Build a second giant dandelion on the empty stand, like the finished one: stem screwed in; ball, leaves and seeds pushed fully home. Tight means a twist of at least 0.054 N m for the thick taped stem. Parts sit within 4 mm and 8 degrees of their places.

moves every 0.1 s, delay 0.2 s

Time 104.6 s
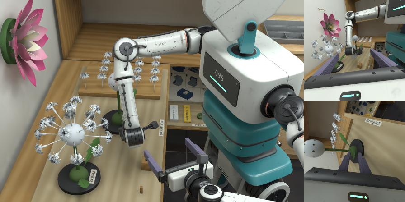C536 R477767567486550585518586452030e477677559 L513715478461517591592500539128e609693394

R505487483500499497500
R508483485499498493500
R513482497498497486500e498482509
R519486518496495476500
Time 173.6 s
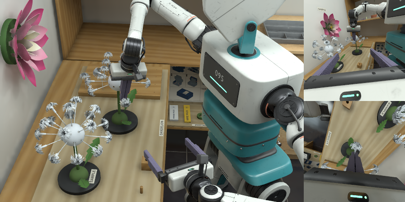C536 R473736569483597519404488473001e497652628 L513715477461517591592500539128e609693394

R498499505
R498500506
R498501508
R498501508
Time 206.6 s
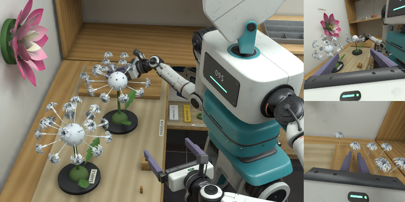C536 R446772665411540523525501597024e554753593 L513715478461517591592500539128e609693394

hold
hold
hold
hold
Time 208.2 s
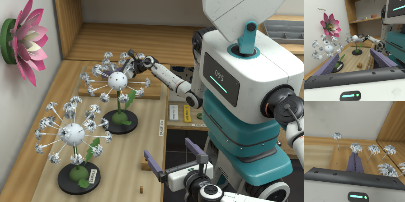C536 R441772667411540523525500597001e551753595 L513715478461517591592500539128e609693394

R503451493504493503500
R505443486507488505500
R505441477509482504500e511493525
R503443469510478503500
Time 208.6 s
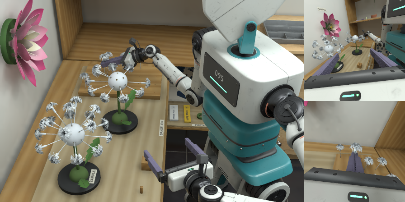C536 R442757665410538520521498598001e551752598 L512715478462517591592500539128e609693394

R501448461510477501500
R501452456510477499500
R501457451510476497500
R502462448510475495500e487478536
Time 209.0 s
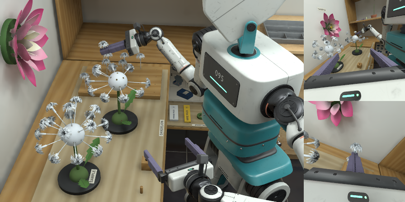C536 R444729650406534494487482598001e555748611 L513715478462517591592500539128e609693394

R504468444511475492500
R506474442511476490500
R509480440512476489500
R512485438512476487500
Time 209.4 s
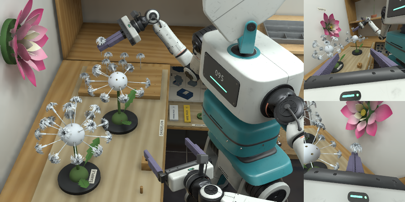C536 R445713626417546468451470582001e551738627 L513715478461517591592500539128e609693394

R515490438513476485500
R519494439514476484500
R522499441514477483500
R524502443515478482500
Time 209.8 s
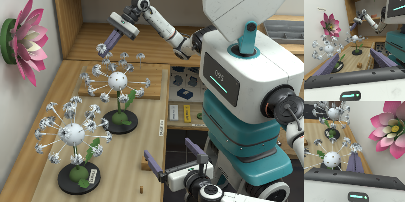C536 R451708599444569454420470552001e539721642 L513715478461517591592500539128e609693394

R525505448515481482500
R524507456513483483500
R517511471509488487500
R509514486505493493500
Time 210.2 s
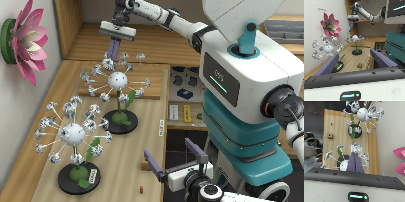C536 R461709576480590461403487519001e522690649 L513715478461517591592500539128e609693394

R504513497501497497500
R501510504
R499508506
R499506506
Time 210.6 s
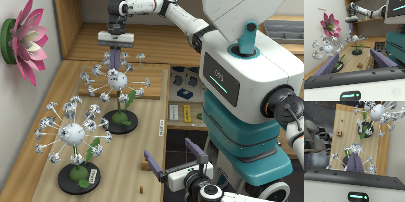C536 R466715571493594467401496509001e516673648 L513715478462517591592500539128e609693394

R500503504
hold
hold
R500502502501500500500
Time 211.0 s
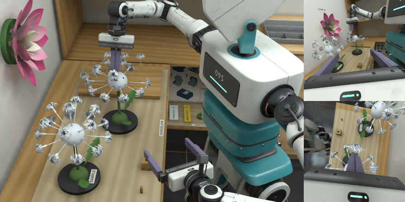C536 R466717573493594466401496509001e518678649 L513715478461517591592500539128e609693394

R500504505
R500505506
R500504506
R500505505
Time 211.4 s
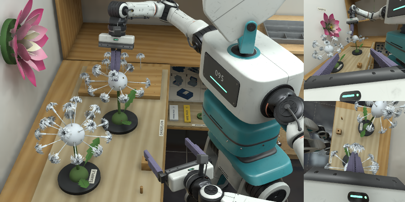C536 R466718574493594467401496509001e518679649 L513715477461517591592500539128e609693394

R500506505
R501506506
R500506506501500500500
R500504504
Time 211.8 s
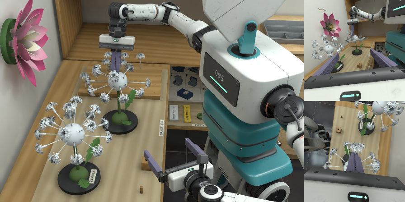C536 R466721576493594467401496509001e519683649 L513715478461517591592500539128e609693394

hold
hold
hold
R500501501500500500513
hold
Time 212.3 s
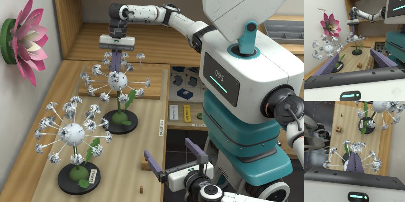C536 R466722578493594468401496509001e520685649 L513715477461517591592500539128e609693394

hold
hold
hold
R500499499
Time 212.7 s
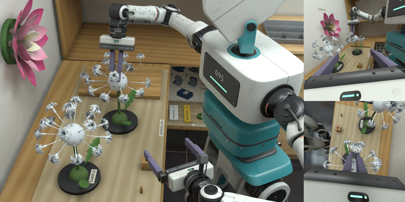C536 R466722578493594468401496509014e520685649 L513715478462517591592500539128e609693394

hold
hold
hold
R501492503
R501483506
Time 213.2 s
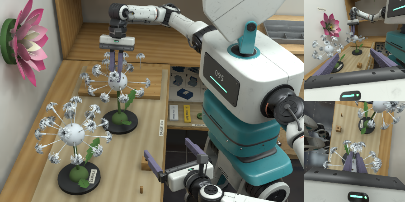C536 R466722578493594468401496509014e520685649 L513715478461517591592500539128e609693394

R498473511497500501500
R493467515492501503500
R481475518483503507500e512531500
R469487522475506511503e519550496
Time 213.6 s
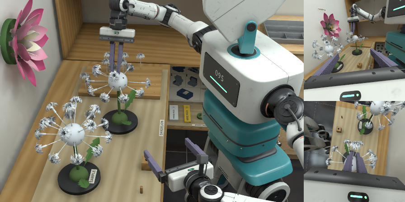C536 R465713581491593464401495510014e520685649 L513715477461517591592500539128e609693394

R462497526471510514500
R460502530470513516504
R461507537471517517500
R463512543473521517505
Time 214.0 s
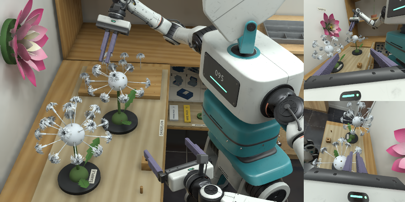C536 R452708592471570435405484525014e527705647 L513715478461517591592500539128e609693394

R468519549476524515500
R473526553480525513500
R479534552484525510500
R485540550487525507500
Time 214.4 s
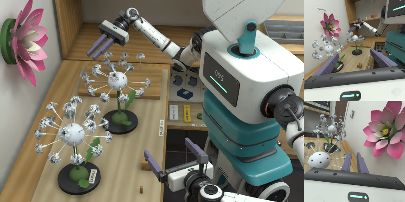C536 R439713609440535428420479556020e537730634 L513715478461517591592500539128e609693394

R491545547489525504500
R495550543491524501503
R498554538493522499500
R501557534495521498500e508515468
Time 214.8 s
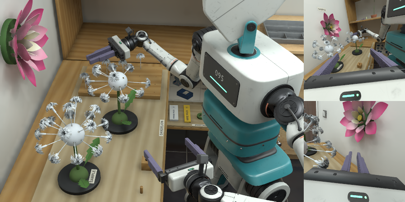C536 R432732633412512453452488587020e545743619 L513715478461517591592500539128e609693394

R503559529496521496500e505513468
R502559524496519494500e503510472
R497551517497515495500e497507480
R490539510498511496500e490503487
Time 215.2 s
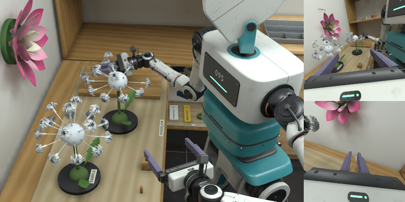C536 R432758647403513482481497598023e549750605 L513715478461517591592500539128e609693394

R480523504499506497500e483499496
R473511500e478497502
R474505499
R480503498
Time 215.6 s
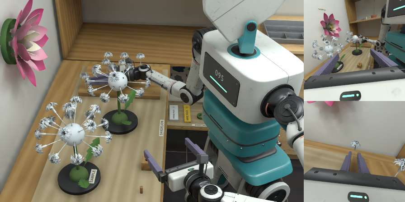C536 R426772651402517494494500600023e544751599 L513715477461517591592500539128e609693394

R490501499
R497500500
hold
hold
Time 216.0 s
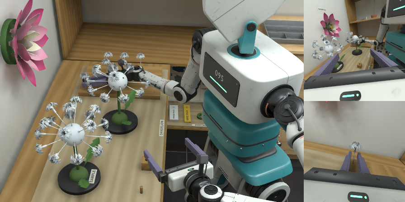C536 R419773650402517494494500600023e538750601 L513715478461517591592500539128e609693394

R500500500500500500477
hold
hold
hold
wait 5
